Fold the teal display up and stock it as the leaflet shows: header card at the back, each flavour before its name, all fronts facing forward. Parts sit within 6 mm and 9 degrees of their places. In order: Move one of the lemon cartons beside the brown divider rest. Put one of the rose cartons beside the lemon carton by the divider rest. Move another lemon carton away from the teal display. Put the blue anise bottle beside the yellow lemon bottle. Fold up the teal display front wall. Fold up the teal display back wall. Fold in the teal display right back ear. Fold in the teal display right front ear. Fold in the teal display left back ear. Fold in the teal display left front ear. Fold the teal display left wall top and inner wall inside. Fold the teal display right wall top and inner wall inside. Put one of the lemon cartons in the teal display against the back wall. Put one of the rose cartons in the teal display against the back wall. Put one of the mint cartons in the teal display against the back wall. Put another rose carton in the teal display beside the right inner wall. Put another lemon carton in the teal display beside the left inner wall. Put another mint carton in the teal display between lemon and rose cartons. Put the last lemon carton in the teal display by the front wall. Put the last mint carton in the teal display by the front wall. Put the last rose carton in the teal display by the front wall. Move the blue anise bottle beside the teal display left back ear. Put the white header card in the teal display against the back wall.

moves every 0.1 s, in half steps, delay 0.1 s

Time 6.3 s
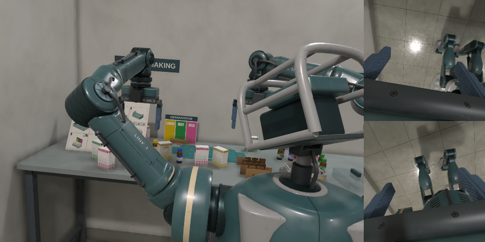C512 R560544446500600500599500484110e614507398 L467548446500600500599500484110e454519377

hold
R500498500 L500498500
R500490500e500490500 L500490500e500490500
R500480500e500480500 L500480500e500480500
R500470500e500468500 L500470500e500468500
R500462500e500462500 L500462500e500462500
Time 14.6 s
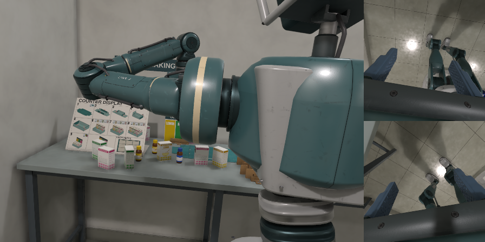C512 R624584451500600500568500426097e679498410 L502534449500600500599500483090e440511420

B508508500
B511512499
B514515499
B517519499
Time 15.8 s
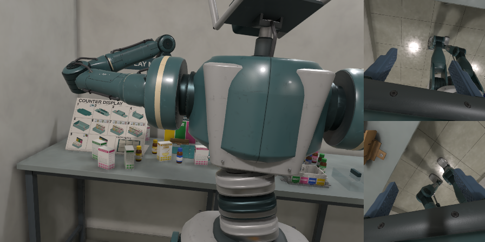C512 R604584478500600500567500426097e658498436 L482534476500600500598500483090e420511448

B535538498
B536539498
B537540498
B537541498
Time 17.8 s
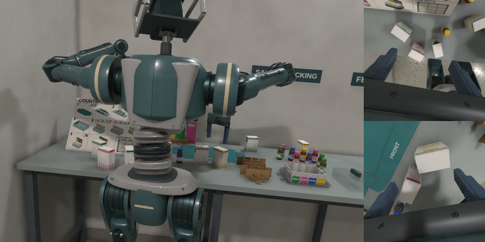C512 R549584550500600500565500424097e602498507 L427534552500600500598500480090e364511525

B503504500
hold
hold
hold
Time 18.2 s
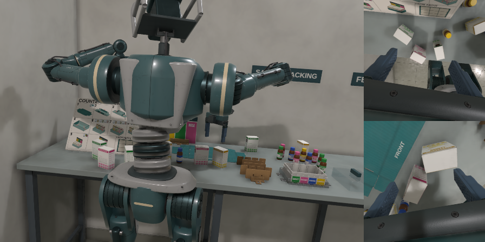C512 R547584553500600500565500424097e600498509 L425534554500600500598500480090e362511527

hold
hold
hold
R503500500
R515498492
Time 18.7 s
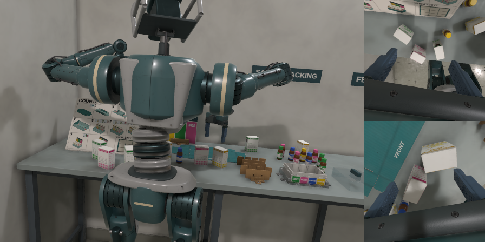C512 R547584553500600500565500424097e600498509 L426534554500600500598500480090e362511527

R530496483
R539500479500502500500
R538504480
R526504488e519514474
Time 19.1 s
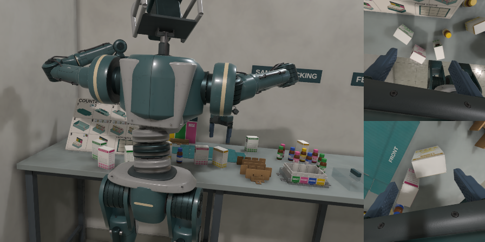C512 R553583549500600500565500424097e604499504 L426534554500600500598500480090e362511527

hold
hold
hold
R500528500499502502494
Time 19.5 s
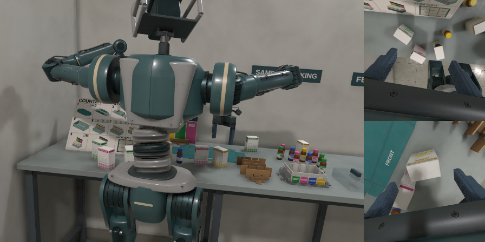C512 R556584548500600500565500424097e607501501 L426534554500600500598500480090e362511527

R500556500499502502490
R500568500500500500500
R500560500500500500478e498540511
R498538499e503532503
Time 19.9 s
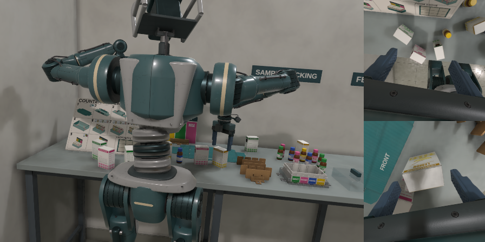C512 R556595548500600499564500424083e606505503 L426534554500600500598500480090e362511527

R500516500
hold
hold
hold
R500464500
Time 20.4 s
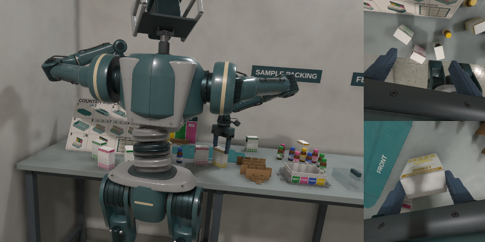C512 R555598548500600499564500423066e606509504 L426534554500600500598500480090e362510527

R500426500
R502392501
R509382502
R538394514
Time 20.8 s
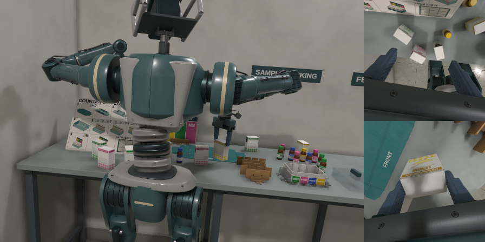C512 R556585548500600499564500423066e608504500 L426534554500600500598500480090e362510527

R572420527500500500500
R602456537e514494462
R617486542e511502472
R623500544e508508481
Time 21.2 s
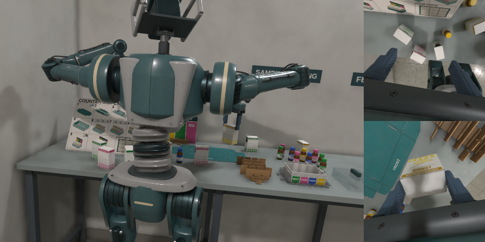C512 R569567553499600500564500423066e611500492 L426534554500600500598500480090e362511527

R623502544e505508491
R624504543
R623506544
R617518542
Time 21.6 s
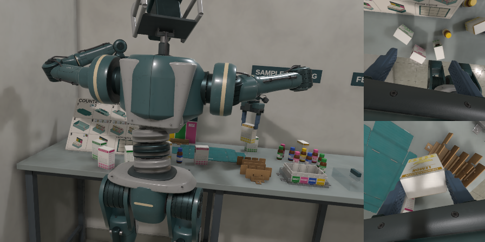C512 R594567562499600499564500423066e612501490 L426534554500600500598500480090e362511527

R605540537
R570578526
R534610513
R510614503e490538523
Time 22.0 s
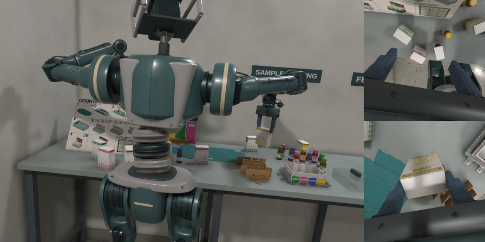C512 R615575569498600499564501423066e610506496 L426534554500600500598500480090e362511527

R502596501
R499564502
R497540500501500498500
R500520500
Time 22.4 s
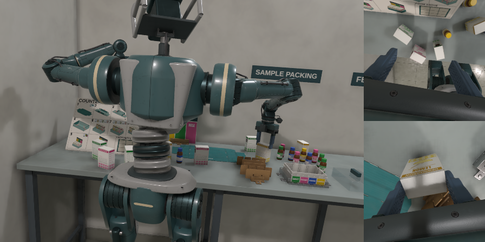C512 R617594570499600499564500423066e608514500 L426534554500600500598500480090e363511527

R500512500501500498517
hold
hold
hold
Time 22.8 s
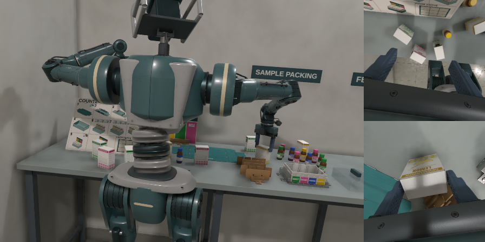C512 R617598570500600500564500423077e608515501 L426534554500600500598500480090e363511527

hold
hold
hold
R500464500
R494430498499500502486
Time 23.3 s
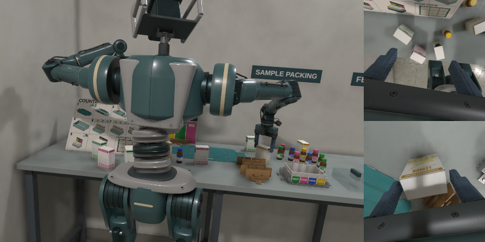C512 R616598570500600500564500423083e608515501 L426534554500600500598500480090e363511527

R461420493500508500500
R424438485500516500500
R395464478500522500500
R382488475499526502500e501476493
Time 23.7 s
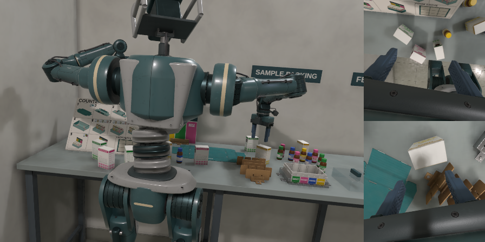C512 R606583568500600500558500419069e610508496 L426534554500600500598500480090e363511527

R376500473499528502500
R373502473499528502500
R374504471500528500500
R376502473500528500500
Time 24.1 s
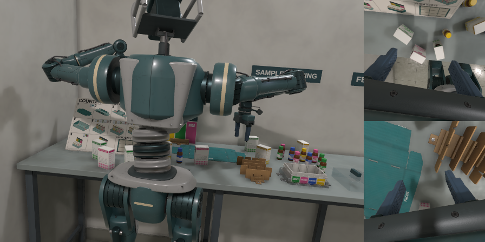C512 R580583562500600500541500409069e610505496 L426534554500600500598500480090e362511527

R375502474499528502500
R375502474499526502500e466486552
R376502473499526502500e459486557
R379500473499528502500e451486561
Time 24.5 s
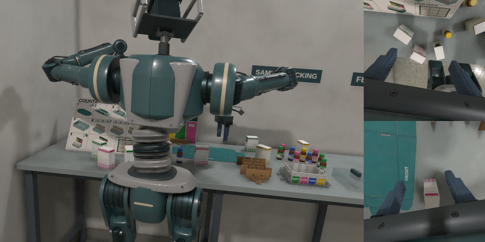C512 R554584556500600500523500403069e604503505 L426534554500600500598500480090e362511527

R392500476499526502500
R412500480500520500500
R449502488500512500500
R481500497
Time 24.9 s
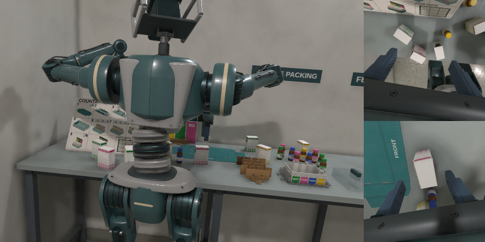C512 R534584552500600500508500400069e594501517 L425534554500600500598500480090e363511527

hold
hold
hold
hold
R501530498502498501494
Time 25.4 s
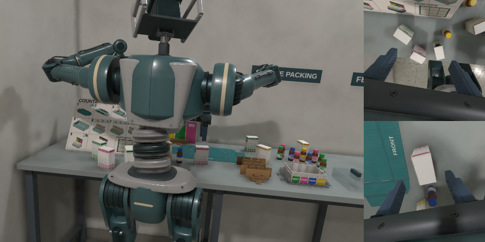C512 R532584552500600500506500400069e593501518 L426534554500600500598500480090e363511527

R501560498502498501490
R500570497
R500560500500498500477
R498538499
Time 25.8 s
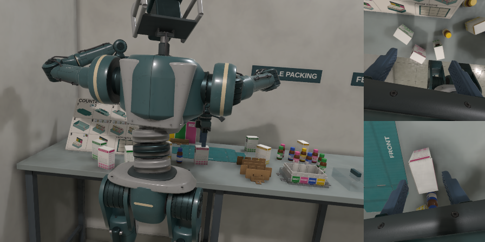C512 R532591552500600500507500400059e592506520 L426534554500600500598500480090e362511527

R500516500
hold
hold
R501464498
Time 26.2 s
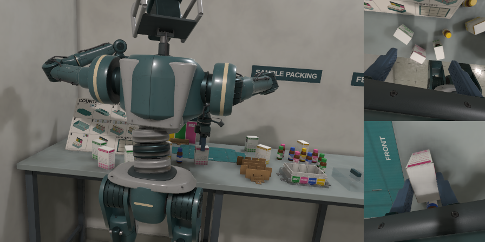C512 R532598552500600500508500400038e592509521 L426534554500600500598500480090e362511527

R503424500e511454484
R502390501e516438475
R509380502e516438469
R541394504
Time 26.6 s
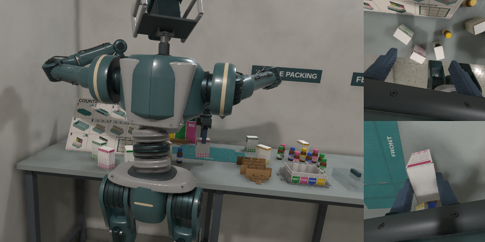C512 R532585551500600500508500400038e594501518 L426534554500600500598500480090e362511527

R580422505
R611460506
R627486509500502500500
R631500510
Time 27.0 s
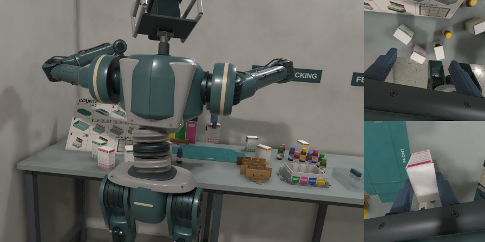C512 R547567552499600500508500400038e603495505 L426534554500600500598500480090e362511527

R631502510e537518432
R631504510e529512438
R631502510
R631500510
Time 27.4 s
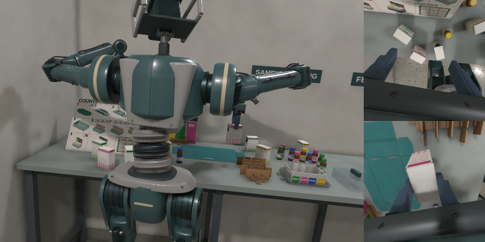C512 R575568554499600500507500400038e612500490 L426534554500600500598500480090e362511527

R631502507
R631500510
R631500510
R631500510e500504503
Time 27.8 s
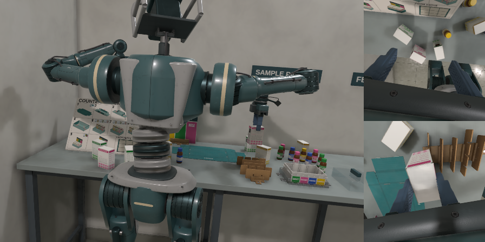C512 R602568556499600500507500400038e615503482 L426534554500600500598500480090e362511527

R631504510e495498515
R626516510
R613538510
R576576507
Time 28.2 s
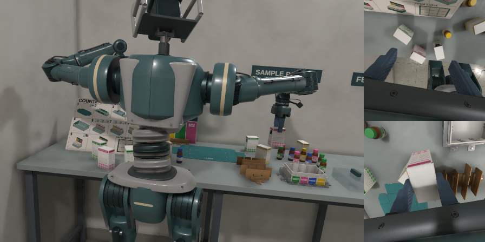C512 R630569557499600500507500400038e614504485 L426534554500600500598500480090e362511527

R536608504500500497500
R510612503
R500596503
R497566503
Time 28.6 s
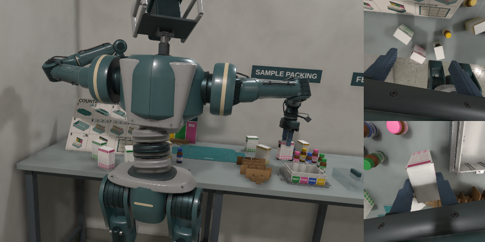C512 R640588558499600500507500400038e612513492 L426534554500600500598500480090e362511527

R499540502
R499518502
R498510499500500500517
hold
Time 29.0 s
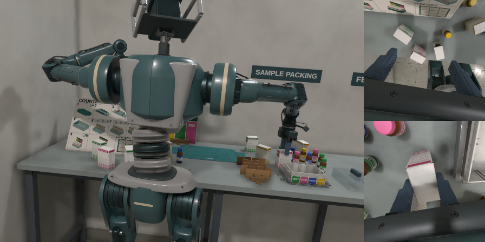C512 R640598558499600500507500400038e611517494 L426534554500600500598500480090e362511527

hold
hold
hold
hold
hold
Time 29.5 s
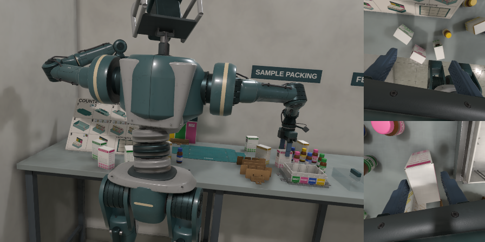C512 R640599558499600500507500400055e611517494 L426534554500600500598500480090e362511527

R499464502 L530526502500490500507
R493430505500496500540 L561552505500480500500
R464424517500482500540 L586572508500474500500
R429442531500464500538e498462499 L597582507500470500500
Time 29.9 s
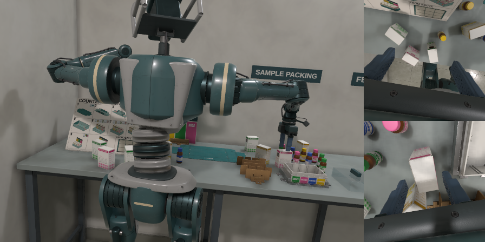C512 R639590559500600500509500400065e612514492 L434541554500600500599500490097e365512531

R401468542500450500500 L601588508500466500500
R387492548500442500500 L603588509498466499500
R383506550500440500500 L603586509498466499500
R383508550500440503500 L603586509500466500500
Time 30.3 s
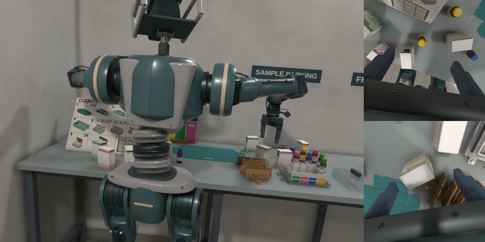C512 R621584567500600500540500408096e611509495 L452557556500600500599500510097e380519546

R382506549500440503500 L604588508500466500500e592540547
R382506549500440500500 L601586508501468498500
R380506550500440500500 L592576510501470498500
R382506549500440500500e451498563 L574562508500476500500
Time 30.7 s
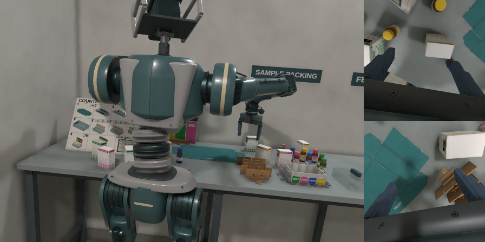C512 R593586578500600500579500439098e605509506 L476577558500600500593500536097e399528556

R382506549502440501500 L543538505500486500500
R386506547502442501500 L516514503
R398506542500448500500
R418504535500458500500 L500498500501500498500
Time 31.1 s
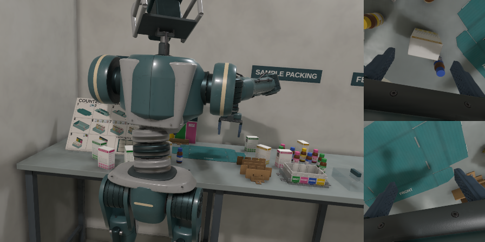C512 R569587589500600500597500477098e594510519 L484584558500600500590501544097e409533558

R453502521502476501500
R484500507502492501500 L500500500
hold
hold
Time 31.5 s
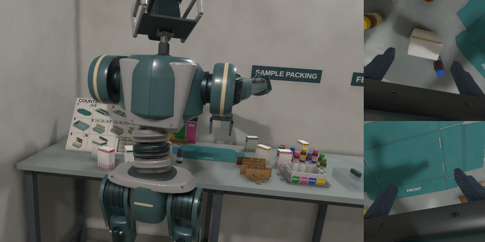C512 R560587592499600500600501492098e587511525 L484584558500600500590500544097e409533558

L499528502500500500494
R500500500 L499556502500500500490
L497568500
L498560499500500500478
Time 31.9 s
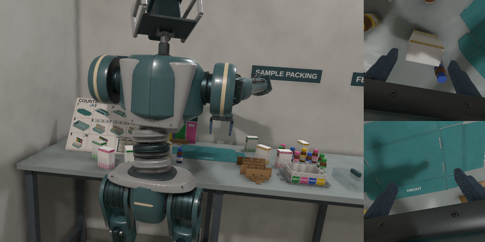C512 R560587592499600500600501492098e587511525 L484591559500600500590500544087e409536557

L500538500
L502514501
L500502500
hold
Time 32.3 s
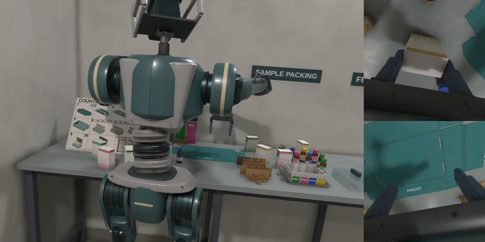C512 R560587592499600500600501492098e587511525 L484598559500600500590500544066e409540556

hold
L500466500
L500428500
L500394503e500446516
L493384499
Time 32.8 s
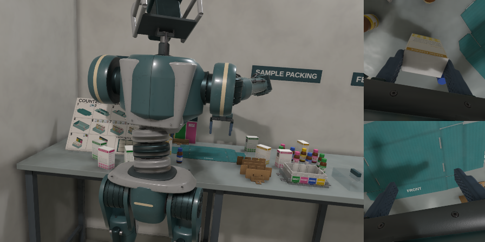C512 R560587592499600500600501492098e587511525 L484588559500600500590500544066e408537556

L464392496
L430416490
L398454484
L381484479
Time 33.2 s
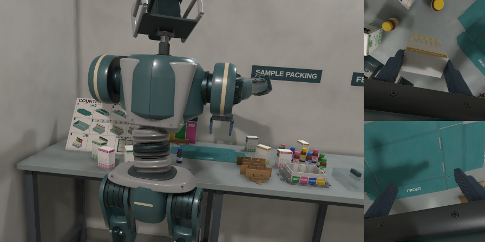C512 R560587592499600500600501492098e587511525 L474568557500600500590500544066e402526557

L374498479
L374500479
L374502479
L374502479
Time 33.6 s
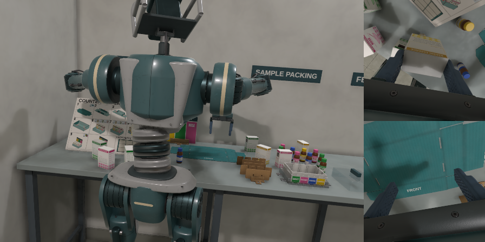C512 R560587592499600500600501492098e587511525 L448567553501600500590500544066e377524543

L374500481
L374500481
L374500481
L374498479502500501500
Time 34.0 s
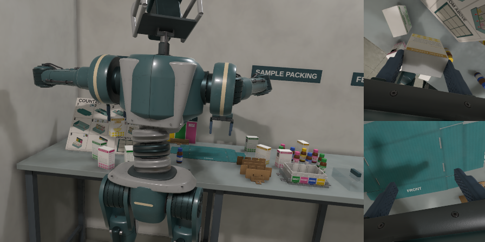C512 R560587592499600500600501492098e587511525 L421567549501600499590500544066e357518516

L372498480e473460359
L375498480e490468373
L374500481e501476388
L374502481
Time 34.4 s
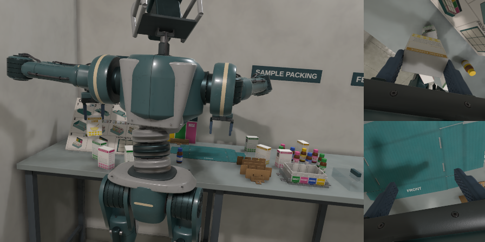C512 R560587592499600500600501492098e587511525 L394567545501600500590500544066e350509486

L379518481
L394540483500500503500
L428576489
L467604495
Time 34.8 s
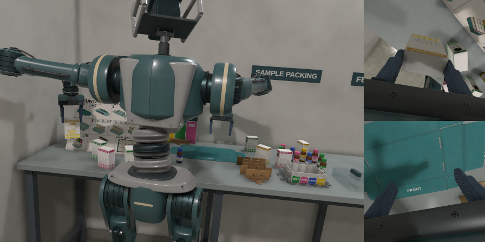C512 R560587592499600500600501492098e587511525 L371573541500600500590500545066e352504470

L491608498e494510532
L500592500e492514530
L501562498
L501536498
